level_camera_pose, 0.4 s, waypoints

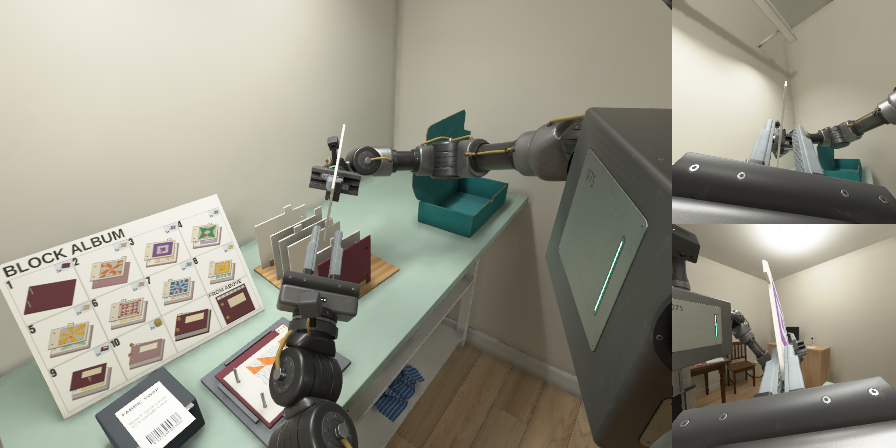R -19 302 685, -1 -28 -96, -98 -21 7, 4. L -30 304 492, 14 -52 84, 95 30 2, 24. Base. Camera 620, -2 50 87, 100 5 0
R495575421499472404402479507004 L493576373514448584595530502024 B500500500

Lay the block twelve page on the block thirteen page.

R495575421499472404402479507000 L493571373519439577597521493024
